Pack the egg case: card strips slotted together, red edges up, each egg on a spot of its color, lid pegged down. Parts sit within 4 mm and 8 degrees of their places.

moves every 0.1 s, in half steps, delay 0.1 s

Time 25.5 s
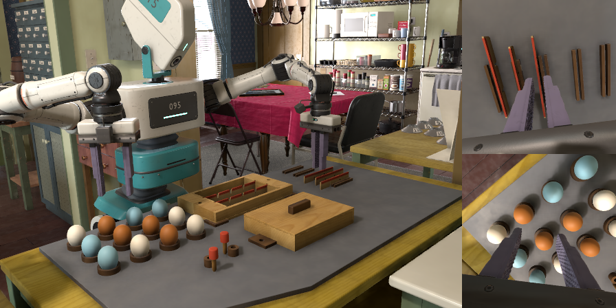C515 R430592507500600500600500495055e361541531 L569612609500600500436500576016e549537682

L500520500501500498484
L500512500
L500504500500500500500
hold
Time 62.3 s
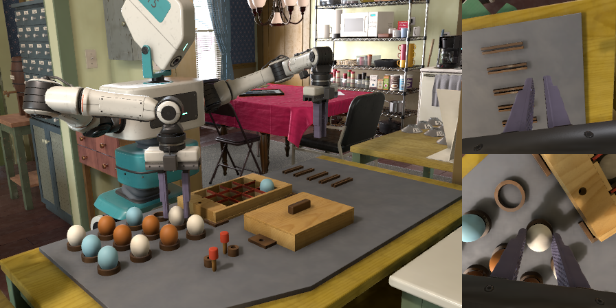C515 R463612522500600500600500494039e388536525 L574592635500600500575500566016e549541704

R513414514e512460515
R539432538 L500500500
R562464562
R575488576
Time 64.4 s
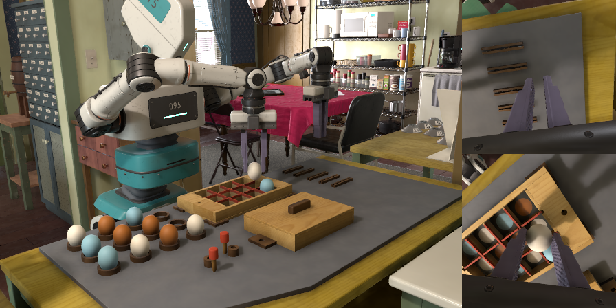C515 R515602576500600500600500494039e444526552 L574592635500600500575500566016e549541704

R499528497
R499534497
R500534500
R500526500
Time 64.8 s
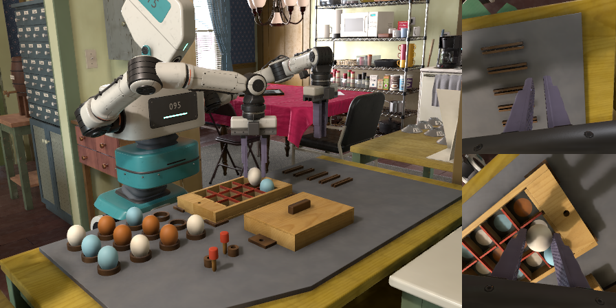C515 R515608576500600500600500494039e445529551 L574592635500600500575500566016e549541704

R500518500
R500512500
R500506500500500500516
hold
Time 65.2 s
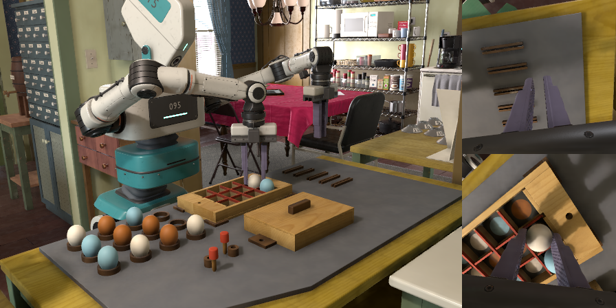C515 R515611576500600500600500494039e445530550 L574592635500600500575500566016e549541704

hold
hold
hold
hold
R500484500
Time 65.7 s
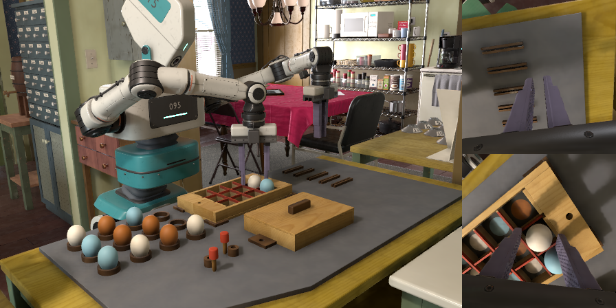C515 R515612576500600500600500494055e446530550 L574592635500600500575500566016e549541704

R497466496
R479454480
R458454460
R440472441e433476460
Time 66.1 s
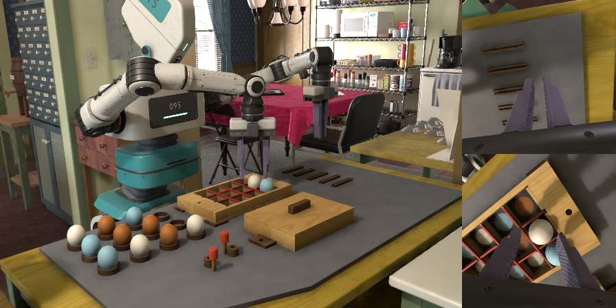C515 R513605574500600500600500494055e443527549 L574592635500600500575500566016e549541704

R429492429
R422500425
R420500424
R423500423e416502462
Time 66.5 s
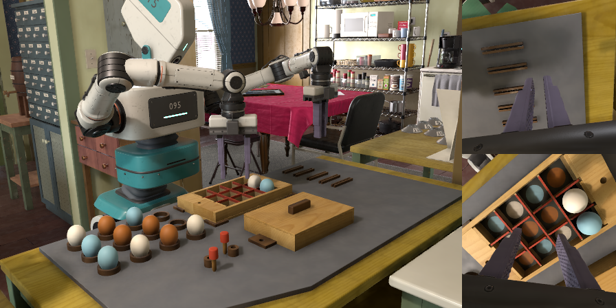C515 R498602559500600500600500494055e426524539 L574592635500600500575500566016e549541704

R423500423
R423500423
R422500425
R422500425e418516484
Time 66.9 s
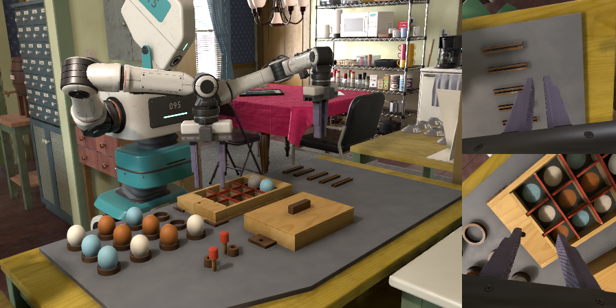C515 R481602542500600500600500494055e407526531 L574592635500600500575500566016e549541704

R422500425e420516489
R423500423e425522492
R423500423e429526494
R426502427e436526498
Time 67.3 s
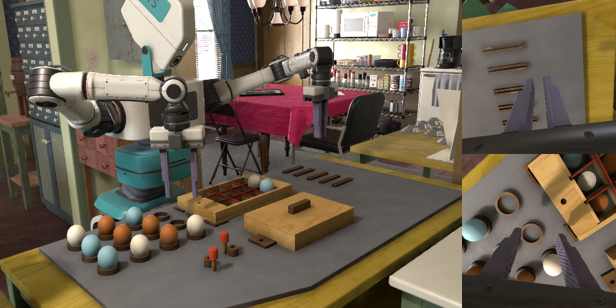C515 R464602525500600501600500494055e389531527 L574592635500600500575500566016e549541704

R430504431e443524501
R449512451
R472518472
R490512488
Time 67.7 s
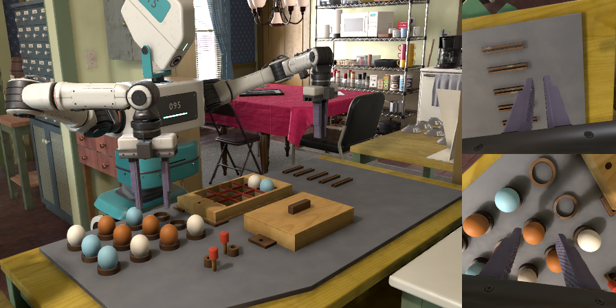C515 R450603511501600501600500494055e376537527 L574592635500600500575500566016e549541704

R499504497
hold
hold
R499522502
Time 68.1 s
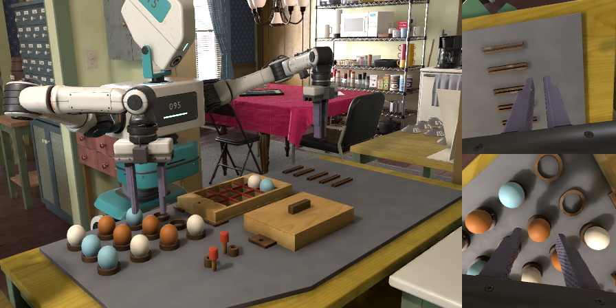C515 R448605509500600500600500494055e375538527 L574592635500600500575500566016e549541704

R501540503
R502542501
R500530500498500499481
R498518499
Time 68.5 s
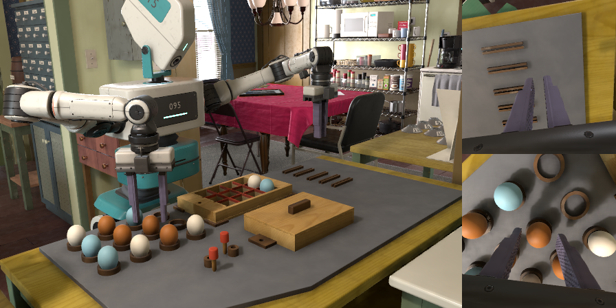C515 R448611510500600500600500494055e375540526 L574592635500600500575500566016e549541704

hold
R500502500
hold
hold
R500502500502500501496
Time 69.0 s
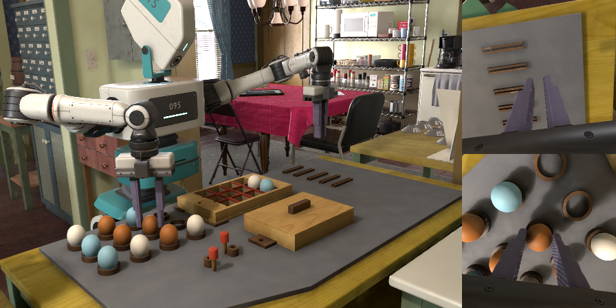C515 R448613510500600499600500494039e375541526 L574592635500600500575500566016e549541704

hold
R500502500500500500500
hold
hold
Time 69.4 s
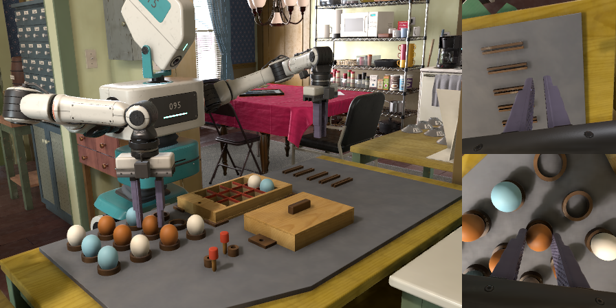C515 R448613510500600500600500494039e375541526 L574592635500600500575500566016e549541704

R500486500
R502464501
R504434505
R510414512
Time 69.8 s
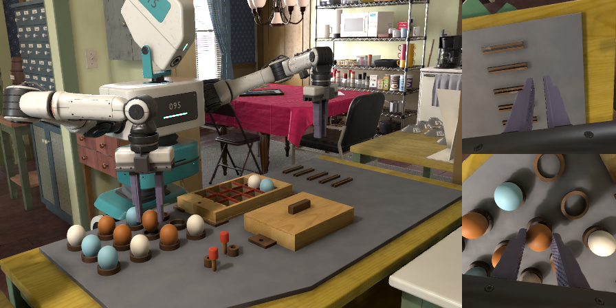C515 R448608510500600500600500494039e375540526 L574592635500600500575500566016e549541704

R530432538
R551460566
R564484581
R566496585e558468506
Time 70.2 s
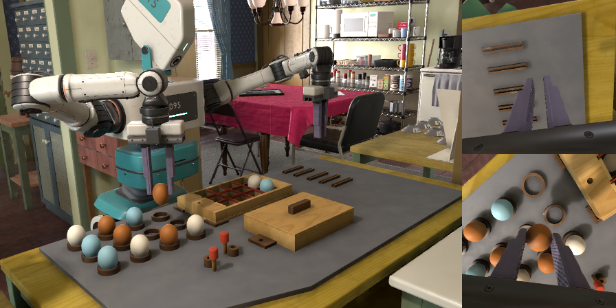C515 R456595520500600499600500494039e380534527 L574592635500600500575500566016e549541704

R566500585e563466509
R566500585e567470510
R566502585e569476514
R566502585e574478519
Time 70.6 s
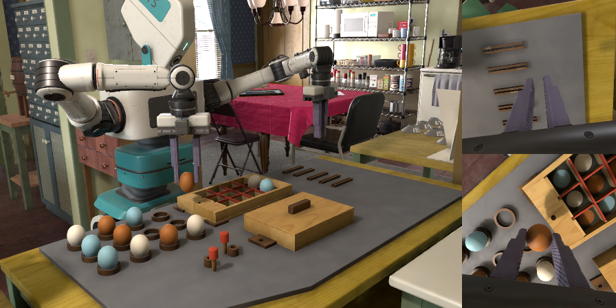C515 R471595539499600499600501494039e395526529 L574592635500600500575500566016e549540704

R566500585e576480522
R566498585e578480528
R566500585e580484533
R566500585e579486539
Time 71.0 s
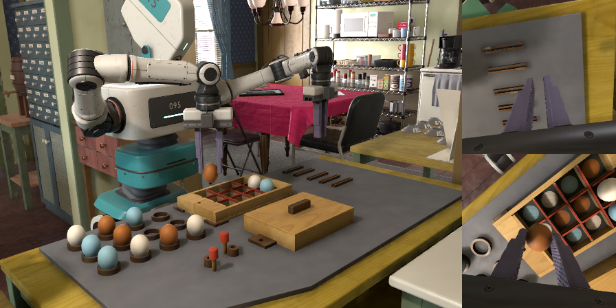C515 R485595558499600499600501494039e412521535 L574592635501600500575500566016e549540704

R566500585e579490544
R567500583e577494547
R564508579e574502548
R557518573e566508546
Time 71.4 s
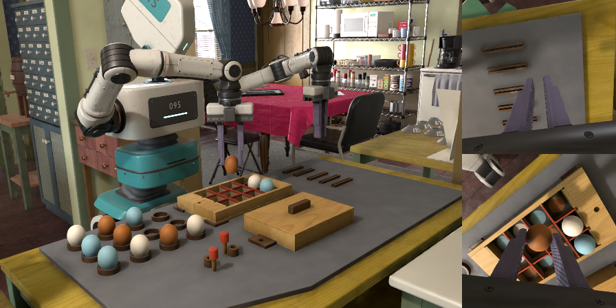C515 R500596577499600499600501494039e430519545 L574592635501600500575500566016e549540704

R537528546
R515530519
R504520502
R500506500
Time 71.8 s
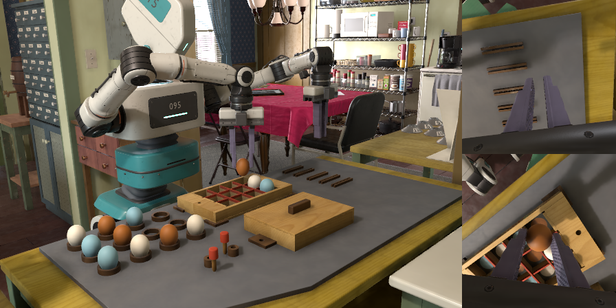C515 R506601585500600500600500494039e441521552 L574592635500600500575500566016e549541704

R500500500
hold
R501502498
R499514497
R499528497
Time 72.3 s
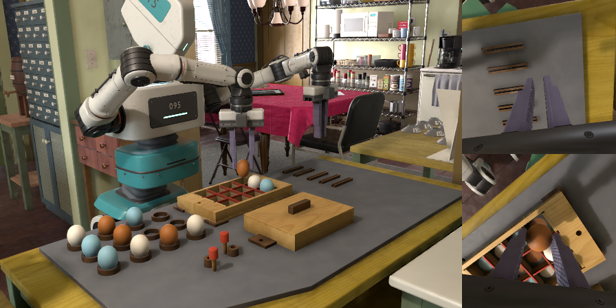C515 R506602585500600500600500494039e441522551 L574592635500600500575500566016e549541704

R500534500
R500532500
R500526500
R500518500
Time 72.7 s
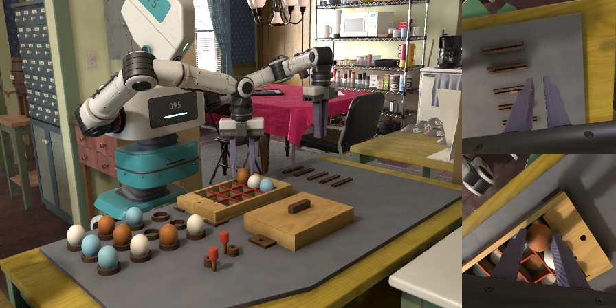C515 R506609585500600500600500494039e442525550 L574592635500600500575500566016e549541704

R500510500
R500506500500500500516
hold
hold
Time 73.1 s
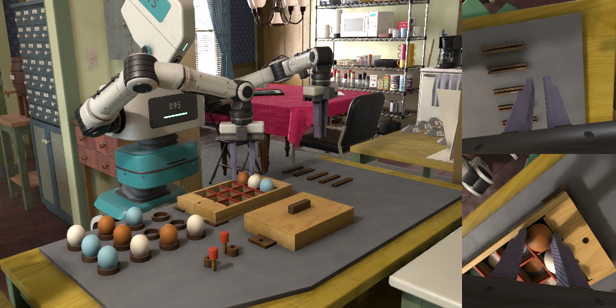C515 R506611585500600500600500494039e443526550 L574592635500600500575500566016e549541704

hold
hold
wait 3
R500482500
R498464495
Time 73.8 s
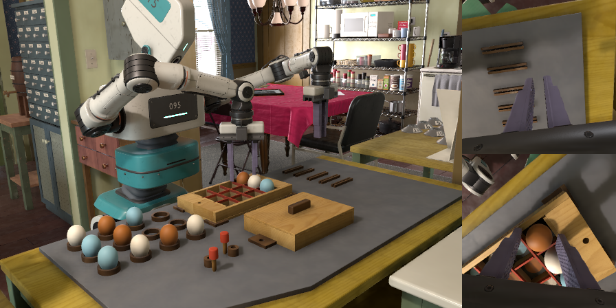C515 R506612585500600500600500494055e443526550 L574592635500600500575500566016e549541704

R490454472e472480490
R477458445e457482475
R465474420e444492461
R460492404e438504454
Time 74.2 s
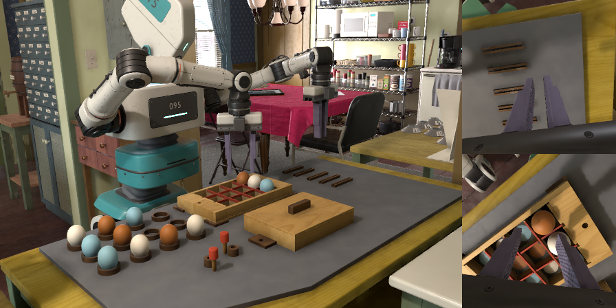C515 R504603579500600500600500494055e437522547 L574592635500600500575500566016e549541704

R459498397e438510454
R458500399e441514458
R458502399e443514463
R458500399e444516468
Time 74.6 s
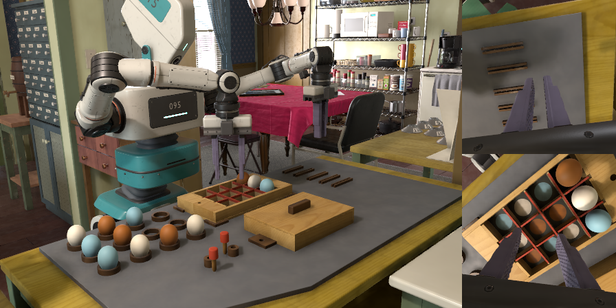C515 R494602554500600500600500494055e420525535 L574592635500600500575500566016e549541704

R458500399e447518472
R458500399e451518477
R458500399e456516481
R458502399e461516484
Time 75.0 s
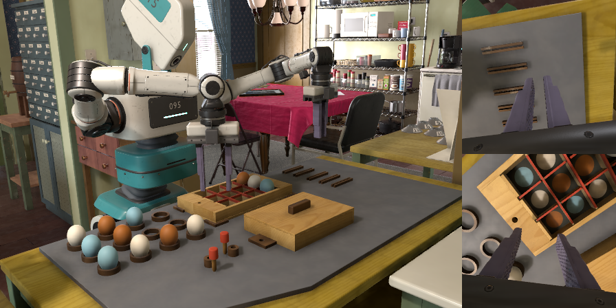C515 R486602535500600500600500494055e411528531 L574592635500600500575500566016e549541704

R459502402e467518485
R463504408e474518489
R474512434e484514492
R486518463
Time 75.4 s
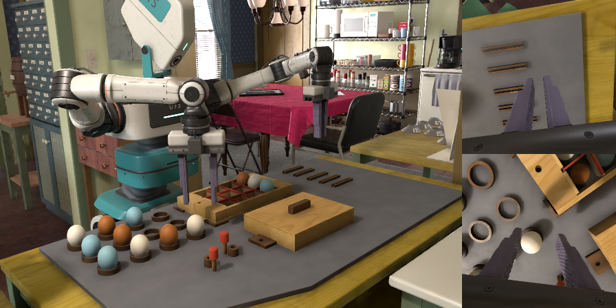C515 R477602513500600500600500494055e404532527 L574592635500600500575500566016e549541704

R495512484
R498504495
hold
hold
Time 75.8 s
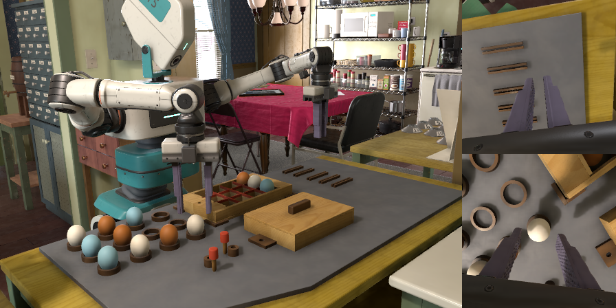C515 R475605508500600500600500494055e403534526 L574592635500600500575500566016e549540704

R501520503
R501540503
R499542502
R498530499500500500482
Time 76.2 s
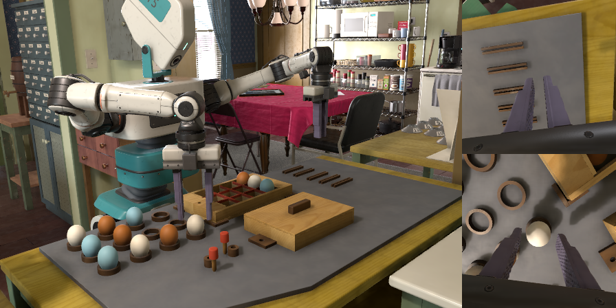C515 R475610508500600500600500494055e403536526 L574592635500600500575500566016e549540704

R500516500
R500508500
hold
hold
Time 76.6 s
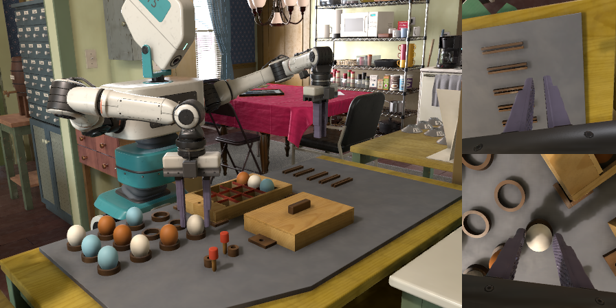C515 R475613508500600500600500494040e403537525 L574592635500600500575500566016e549540704

R500500500500500500496
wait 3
R500486500
R500468500
R501442503
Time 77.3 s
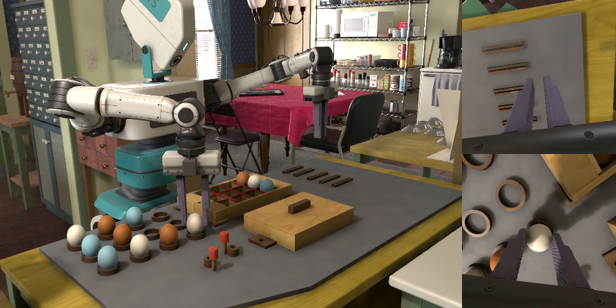C515 R475611508500600500600500494039e403537525 L574592635500600500575500566016e549540704

R505424507
R524430528e517466518
R544452555e534468520
R554476569e544478519
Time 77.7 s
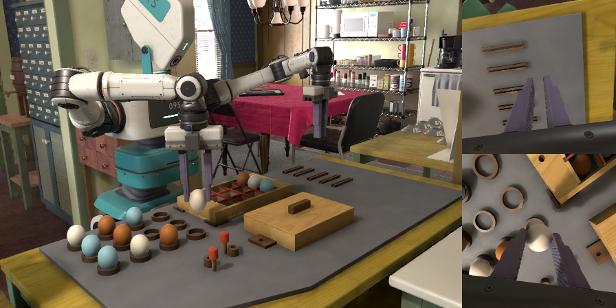C515 R479597513500600500600500494039e404531528 L574592635500600500575500566016e549541704

R559492576e549484519
R560502579e552488521
R561502577e555490524
R561500577e557492525
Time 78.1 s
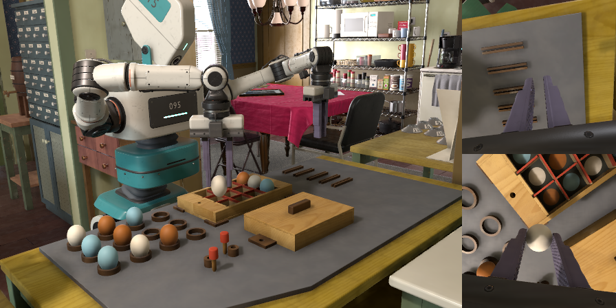C515 R491595529499600499600501494039e415527532 L574592635500600500575500566016e549541704

R561500577e558494528
R561500577e559494534
R561502577e559498538
R557510573e557504537
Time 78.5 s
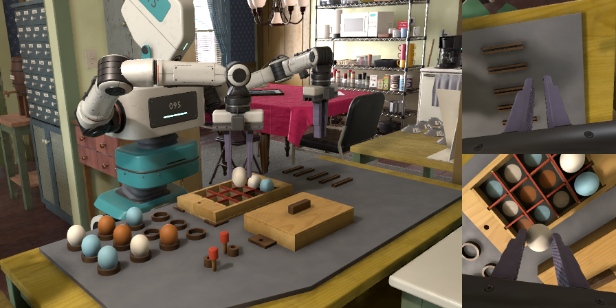C515 R505595547499600500600501494039e429526539 L574592635500600500575500566016e549540704

R548522564e549510531
R531528539e531510519
R514528516
R503518504
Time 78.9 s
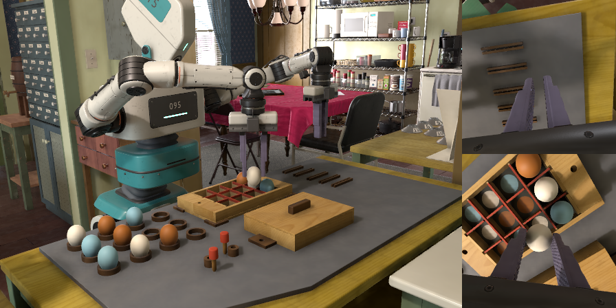C515 R514600558499600499600501494039e440527546 L574592635500600500575500566016e549541704

hold
hold
hold
R501514498
R501528498
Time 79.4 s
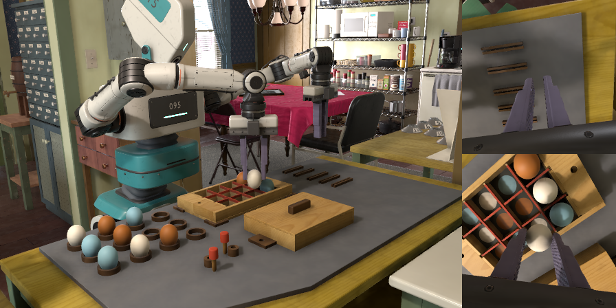C515 R514602558500600500600500494039e440528546 L574592635500600500575500566016e549541704

R499534497501500498500
R499532497
R500526500
R499520502
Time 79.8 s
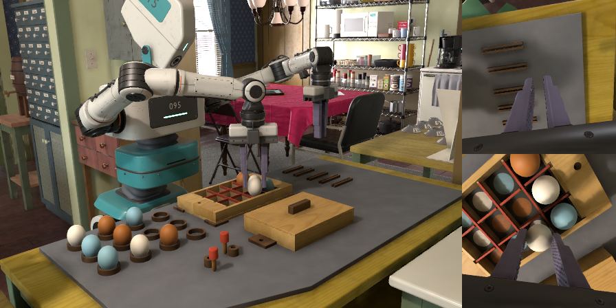C515 R514609558500600500600500494039e440531544 L574592635500600500575500566016e549541704

R500512500
R501504498500500500516
hold
R499500502
